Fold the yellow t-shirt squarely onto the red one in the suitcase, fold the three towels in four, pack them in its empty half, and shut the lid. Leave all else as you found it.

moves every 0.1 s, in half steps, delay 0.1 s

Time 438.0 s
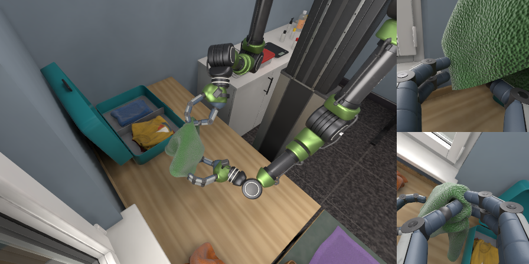C550 R498624366435550443425449541002t500492640i512510644m488512645e564627469 L499671347401489494494500600035t500526645i512475646m488474647e614625369

hold
hold
hold
hold
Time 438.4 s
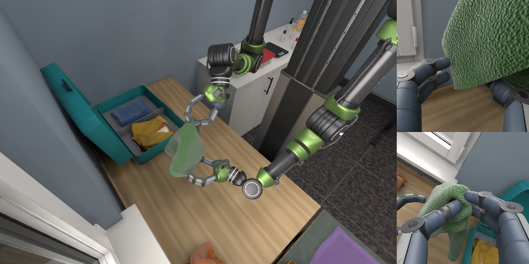C550 R498624366435550443425449541002t500492640i512510644m488512645e564627469 L499671347401489494494500600035t500526645i512475646m488474647e614625369

hold
hold
hold
hold
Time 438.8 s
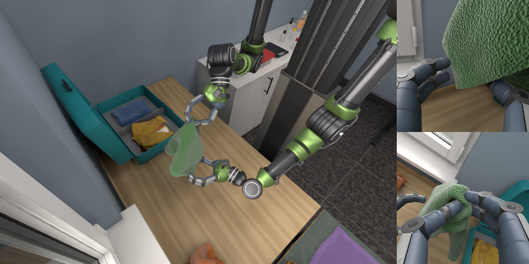C550 R498624366435550443425449541002t500492640i512510644m488512645e564627469 L499671347401489494494500600035t500526645i512475646m488474647e614625369

hold
hold
hold
hold
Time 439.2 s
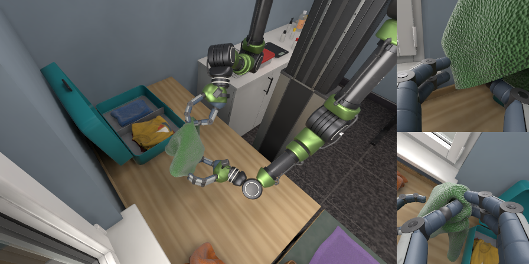C550 R498624366435550443425449541002t500492640i512510644m488512645e564627469 L499671347401489494494500600035t500526645i512475646m488474647e614625369

hold
hold
hold
hold
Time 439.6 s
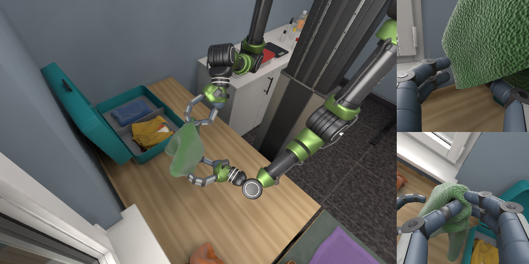C550 R498624366435550443425449541002t500492640i512510644m488512645e564627469 L499671347401489494494500600035t500526645i512475646m488474647e614625369

Lt500497500i500504500m500504500
Lt500496500i500505500m500505500
Lm500505500
Lt500496500i500505500m500505500
Lt500496500i500505500m500505500
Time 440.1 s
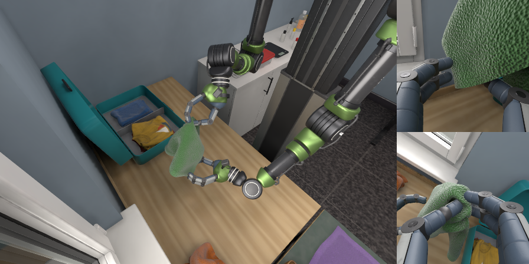C550 R498624366435550443425449541002t500492640i512510644m488512645e564627469 L499671347401489494494500600027t500523645i512479646m488479647e614625369

Lt500496500m500505500
Lt500496500i500505500m500505500
Lt500496500i500505500m500505500
Lt500496500m500505500
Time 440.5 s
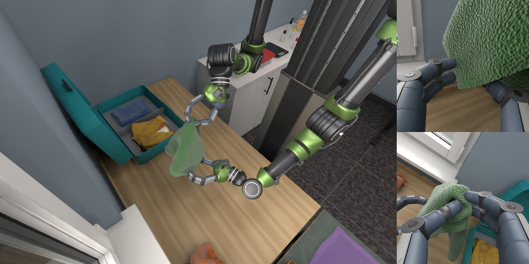C550 R498624366435550443425449541002t500492640i512510644m488512646e564627469 L499671347401489494494500600017t500518645i512484646m488484647e614625369

Lt500496500i500505500m500505500
Lt500496500i500505500m500505500
Lt500496500i500505500m500505500
Lt500496501i500505500m500506500
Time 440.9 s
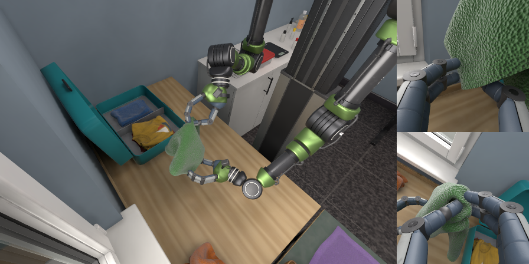C550 R498624366435550443425449541002t500492640i512510644m488512646e564627469 L499671347401489494494500600007t500514645i512489647m488490647e614625369

Lt500496501i500505500m500506500
Lt500496500i500505500m500506500
Lt500494500i500505500m500506500
Lt500493499i500506499
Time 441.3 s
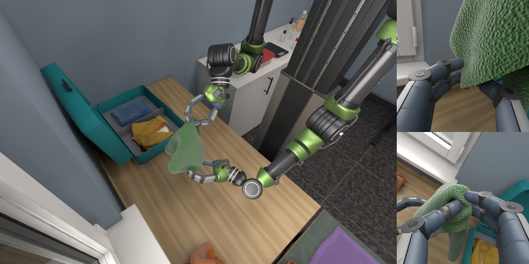C550 R498624366435550443425449541002t500492640i512510644m488512646e564627469 L499671347401489494494500600000t500511646i512494647m488495648e614625369

Lt500497499i500502499m500503499
Lt500484492i500513494m500514493
Lt500472483i500523488m500524487
Lt500464476i500529483m500530482
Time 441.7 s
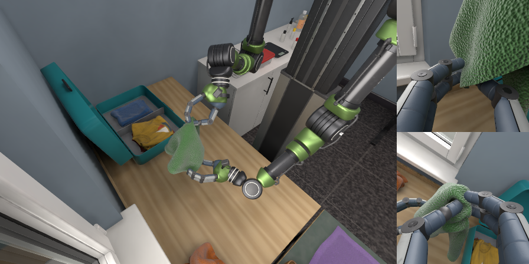C550 R498624366435550443425449541002t500492640i512510644m488512646e564627469 L499671347401489494494500600000t500509646i512494647m488496648e614625369

Lt500465476m500529482
hold
hold
Lt500466477m500527483
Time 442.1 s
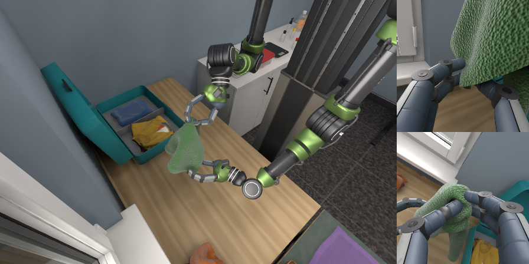C550 R498624366435550443425449541002t500492640i512510644m488512646e564627469 L499671347401489494494500600000t500509646i512495647m488498647e614625369

Lt500475484i500520489m500518489
Lt500494494i500501496m500499496
Lt500511499i500486499m500483499
Lt500514500i500483500m500481500
Lt500516502i500482501m500479501
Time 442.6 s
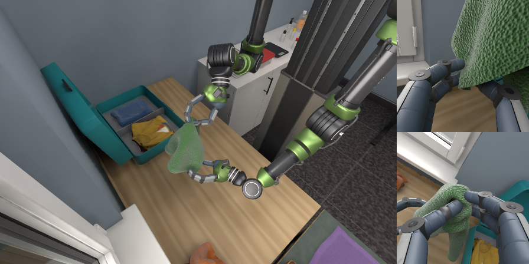C550 R498624366435550443425449541002t500492640i512510644m488512646e564627469 L499671347401489494494500600004t500512644i512490645m488492645e614625369

Lt500508501i500491501m500490501
Li500498500m500497500
Lt500499500
hold
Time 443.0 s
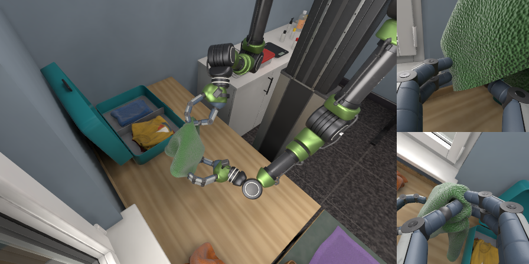C550 R498624366435550443425449541002t500492640i512510644m488512646e564627469 L499671347401489494494500600028t500523645i512478646m488478646e614625369

Lm500501500
hold
hold
L501496502500496500500
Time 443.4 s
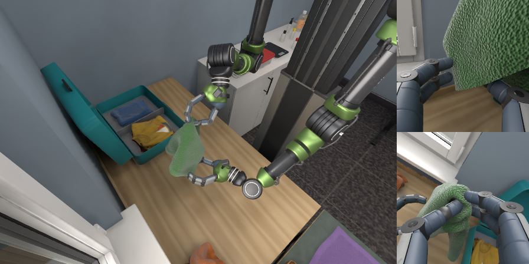C550 R498624366435550443425449541002t500492640i512510644m488512646e564627469 L499671347401489494494500600026t500522645i512478646m488479646e614625369

L501492502500492500500
L499490502500488500500
L499488502500488500500
L499488502500488500500
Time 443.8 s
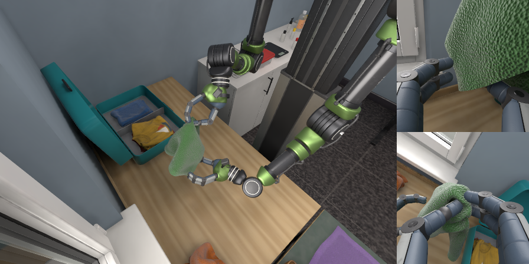C550 R498624366435550443425449541002t500492640i512510644m488512646e564627469 L498670347401489490490500599026t500522645i512479646m488479646e616626371

L501488502500488500500
hold
hold
hold
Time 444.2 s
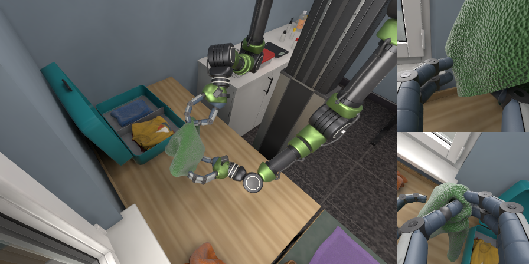C550 R498624366435550443425449541002t500492640i512510644m488512646e564627469 L498669347402490484484500599026t500522645i512479646m488479646e619626372

hold
hold
Lt500498500i500502500m500502500
Lt500495500i500504500m500504500
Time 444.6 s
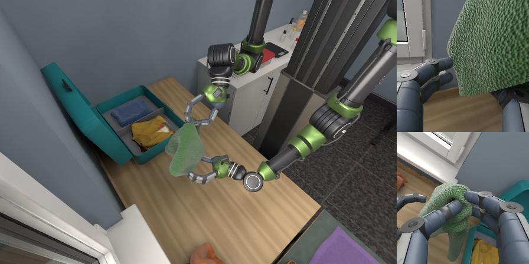C550 R498624366435550443425449541002t500492640i512510644m488512646e564627469 L498669347402490484484500599026t500522645i512479646m488479646e619626372

hold
Lt500495500i500504500m500504500
Lt500495500i500504500m500504500
Lt500495500i500504500m500504500
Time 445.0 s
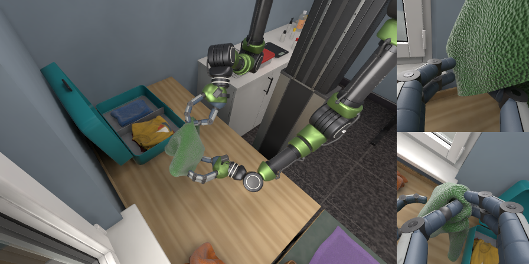C550 R498624366435550443425449541002t500492640i512510644m488512646e564627469 L498669347402490484484500599017t500517645i512483646m488483646e619626372

Lt500495500i500504500m500504500
Lt500495500i500504500m500504500
Lt500495500i500504500m500504500
Lt500495500i500504500m500504500
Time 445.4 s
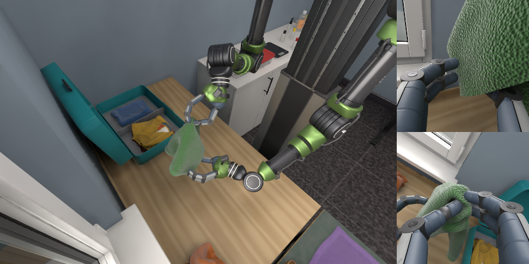C550 R498624366435550443425449541002t500492640i512510644m488512646e564627469 L498669347402490484484500599007t500511645i512487646m488487646e619626372

Lt500495500i500504500m500504500
Lt500495500i500504500m500504500
Lt500495500i500505500m500505500
Lt500494500i500505500m500506500
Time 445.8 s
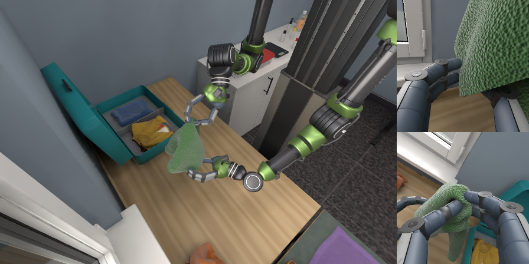C550 R498624366435550443425449541002t500492640i512510644m488512646e564627469 L498669347402490484484500599000t500507646i512490647m488490647e619626372

Lt500498499i500506500m500507499
Li500507499m500508498
Li500508499m500504498
Lt500491496i500505497m500507497
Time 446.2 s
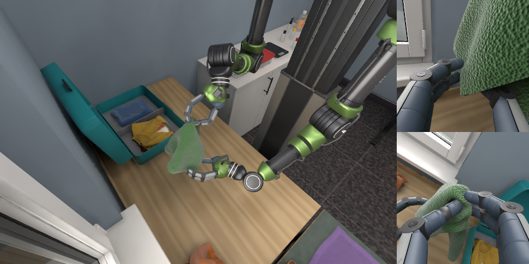C550 R498624366435550443425449541002t500492640i512510644m488512646e564627469 L498669347402490484484500599000t500509647i512494648m488492648e619626372

Lt500478489i500514492m500516492
Lt500467479i500523486m500525486
Lt500464474i500527483m500529483
Lt500465475i500526484
hold
Lt500466476
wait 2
R501500504 L505492497494500498500
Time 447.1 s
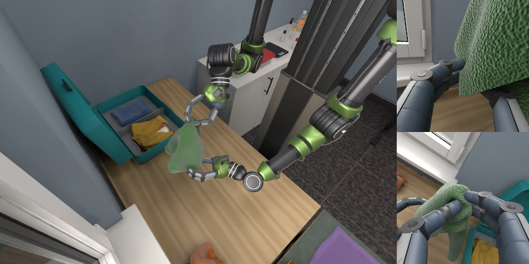C550 R498624366435550443425449541002t500492640i512510644m488512646e564627469 L498669347402490484484500599000t500506646i512495646m488492647e619626372

R498500506 L508484494487500494500
R495502509 L511474491477500491500
R493502510 L514468487470498487500
R493504510 L516464486466498486500
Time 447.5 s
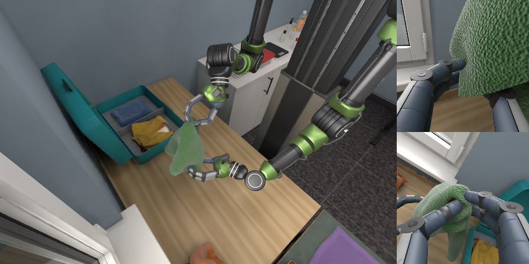C550 R497624367435550443425449541002t500492640i512510644m488512646e564627469 L499666346401492485484510598000t500506646i512495646m488492647e623627374

R493506510 L517460484465498486500
R493506510 L517460484463500485500
R492506512 L518460482463500485500
R490504512 L518460482463500485500i500525485
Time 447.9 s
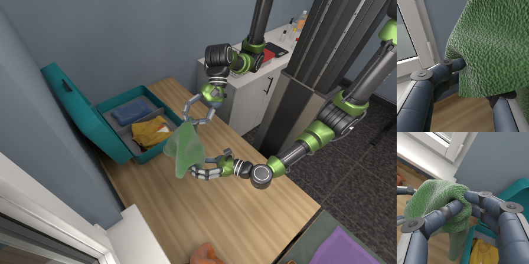C550 R496625368435550443425449541002t500492640i512510644m488512646e565627470 L502660343401497486485530594000t500506646i512495646m488492647e628627378

R490504512 L520460483463500485500
R492504512 L519460485463500485500
R492506514 L519460485463498485500
R492506514 L517460484463498485500
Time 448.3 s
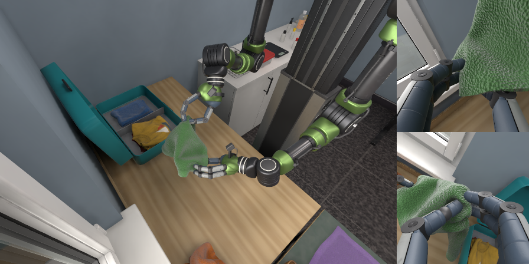C550 R494626370435550443425449541002t500492640i512510644m488512646e566627470 L505654340401502486489550586000t500506646i512495646m488492647e632627380

R492506512 L517458484463498485500
R493506510 L518458487463500485500
R493506509498498499500 L520456489463500485500
R494508507497496495500 L519452491463500485500
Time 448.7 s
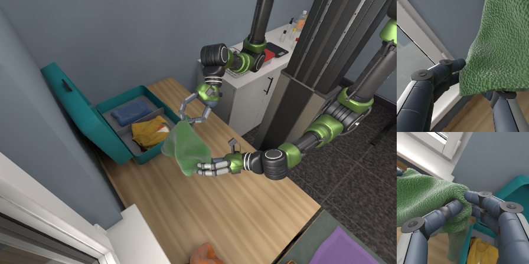C550 R492627372435550443425449541002t500492640i512510644m488512646e566627471 L507648338402507484493567574000t500506646i512496646m488492647e635627382

R496510505495494490500 L521448493463500483500
R499512504491492487500 L521446498463500483500
R501514502489492487500 L523444500464500481500
R502514501490490485500 L523444500463500483500
